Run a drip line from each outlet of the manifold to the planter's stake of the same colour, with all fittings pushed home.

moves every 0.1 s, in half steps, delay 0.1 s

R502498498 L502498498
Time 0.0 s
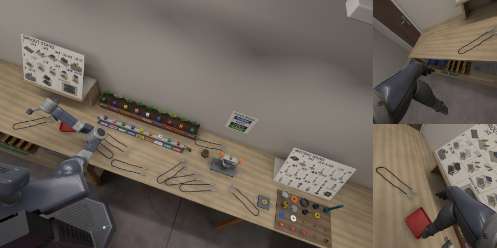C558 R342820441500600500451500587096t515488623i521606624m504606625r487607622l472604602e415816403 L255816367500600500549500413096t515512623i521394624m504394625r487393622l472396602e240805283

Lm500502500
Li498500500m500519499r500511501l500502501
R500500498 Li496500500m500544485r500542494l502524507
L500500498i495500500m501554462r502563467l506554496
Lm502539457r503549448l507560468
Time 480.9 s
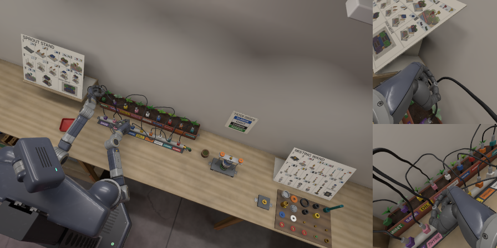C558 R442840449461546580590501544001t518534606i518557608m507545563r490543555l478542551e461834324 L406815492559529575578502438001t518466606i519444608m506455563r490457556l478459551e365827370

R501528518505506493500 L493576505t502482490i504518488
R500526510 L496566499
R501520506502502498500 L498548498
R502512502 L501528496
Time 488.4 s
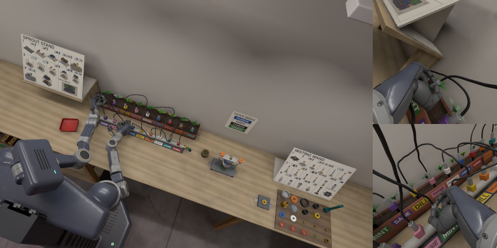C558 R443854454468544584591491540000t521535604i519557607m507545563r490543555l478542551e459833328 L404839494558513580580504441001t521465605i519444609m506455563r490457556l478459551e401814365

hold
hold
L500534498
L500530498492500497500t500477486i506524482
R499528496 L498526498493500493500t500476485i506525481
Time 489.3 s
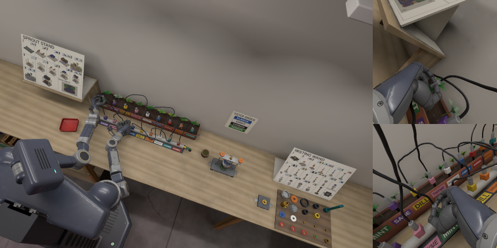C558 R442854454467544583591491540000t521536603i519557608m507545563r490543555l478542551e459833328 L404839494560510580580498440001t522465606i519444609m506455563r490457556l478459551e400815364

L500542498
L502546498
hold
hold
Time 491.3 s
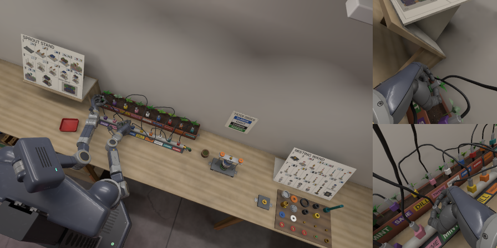C558 R443853454467545583591492540008t519530606i518563608m507544564r490543556l478541551e459833327 L404840494559510580580498440013t517473606i517434607m506456572r490460563l478460558e400816363

R508496479t498498500m500499507r500499505l501498506 L487496481m500500502r500500502l501500504
R506490475m500500506r500499503l500499504 L487486479i500501500r500500502l501501503
R500484476t499501501m500500505r500501504 L494474489r500500502
R490474474498498500500i500499500r500500504l500500502 L499452496
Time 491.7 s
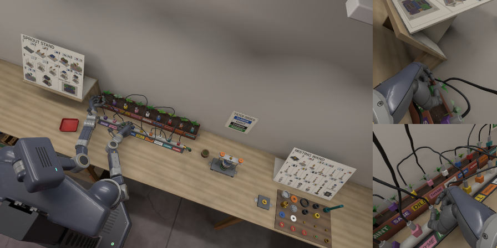C558 R444851449467545583591492540012t517528606i517567608m507544572r490541561l478540556e460835322 L402837491559510580580499440013t517473607i517434608m506456574r490460566l479461562e399820358

R480462466498496502500 L498428498t500499499l500501500
R471450458495494503500r500500502 L502420488
R465444457493490505500m500500501r500500502l501500502 L505430470500500502500l500500499
R463444457491484506500 L509456449498504502500
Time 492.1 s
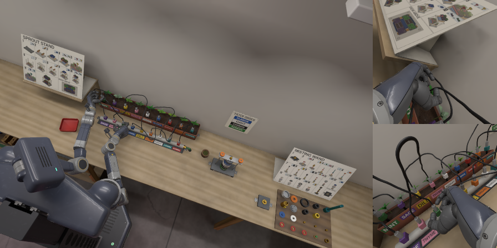C558 R439843442464547580590495544012t517528607i517566608m507544574r490541565l478540558e460836318 L402823489559510580580498440012t517472606i517434608m506456574r490460566l479462562e397822356

R465444457488480508500r500499501 L516484430494510499500l500500499e447546444
R470444454487478506500 L521506416490516498500l500500499e425552440
R473444448487476506500 L522516410486520500500e408548443
R484448442487476506500l500499501 L523522407484526501500l500499499e402538448
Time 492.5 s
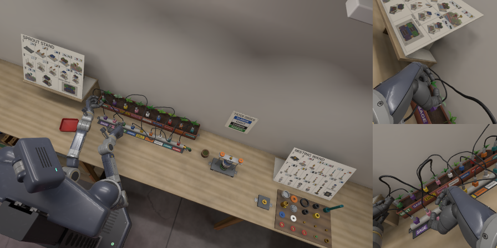C558 R430829430448552567581505559012t517528607i517566608m507544574r490540566l479540559e460837314 L406821470567516572574493433011t517472606i517434608m506456574r490460566l479462561e381833341

R499452437489476504500 L521524402483530503500
R515462436491476503500 L516522399484530507500
R532470437494478501500 L510520398484532509500
R547480439494480499500 L501514401486534512500
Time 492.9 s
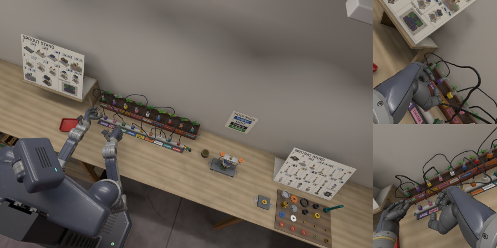C558 R433820416436555554569511571012t517528607i517566608m507544574r490540566l478539560e460837308 L411827448581527553557487419011t517472606i517434608m506456574r490460566l479461560e359838330

R557488443496482499500 L490506407489534514500
R562494446500484500500 L478498417491534515500
R564496448502484498500 L468490427496534513500
R568500451502486498500 L462484440500534514500e453488479
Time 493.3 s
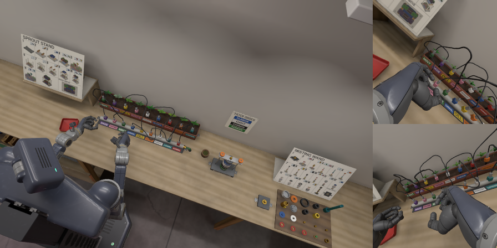C558 R446818404430556545560511579012t517528607i517566608m507544574r490540566l478539560e457838299 L407827428587539529537486408011t517472606i517434608m506456574r490460566l479461560e343836323

R569504453502488498500 L458478452502532514500
R569502453504488499500 L454474459504532513500
R570502449507488497500 L452472463506534511500
R566498449511488498500 L456474460510536510500
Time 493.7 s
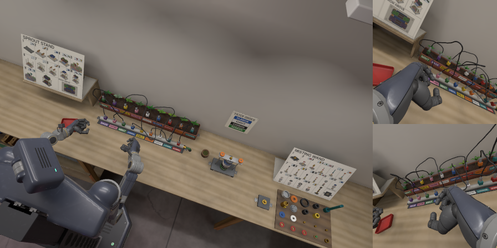C558 R459819394427555541554509584012t517528607i517566608m507544574r490540566l478539560e454837297 L398823419588547511517490402011t517472606i517434608m506456574r490460566l479461560e339834321

R560496450511488498500 L463474455513538508500e505502509
R548494456509490497500 L471480458511534508500
R530492467508492499500 L481488468509524506500
R516494480 L491496482506514503500
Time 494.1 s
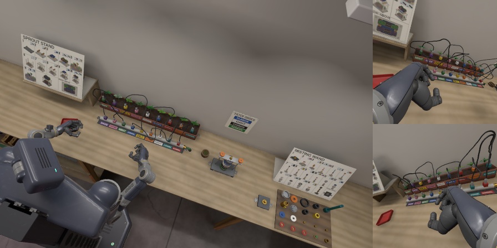C558 R472818383425553539546501589012t517528607i517566608m507544574r490540566l478539560e452837298 L391818409584553491490499400011t517472606i517434608m506456574r490460566l479461560e340835322

R506498491502498500500 L495500491
hold
hold
hold
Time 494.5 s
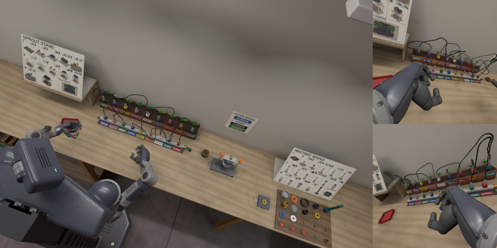C558 R472818382424553539546500589012t517528607i517566608m507544574r490540566l478539560e452837298 L390818408584553490488500401011t517472606i517434608m506456574r490460566l479461560e339835322

hold
hold
hold
L500500498
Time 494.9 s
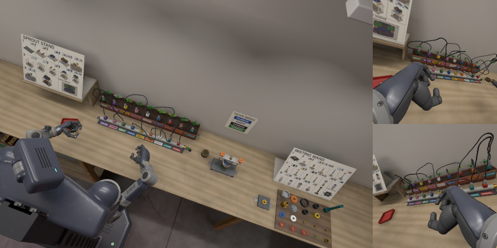C558 R472818383424553539546500589012t517528607i517566608m507544574r490540566l478539560e452837298 L390818408584553490488500401011t517472606i517434608m506456574r490460566l479461560e339835322

hold
hold
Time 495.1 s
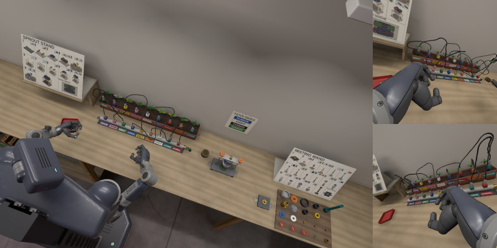C558 R472818383424553539546500589012t517528607i517566608m507544574r490540566l478539560e452837298 L390818408584553490488500401011t517472606i517434608m506456574r490460566l479461560e339835322

hold
hold
hold
hold
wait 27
done
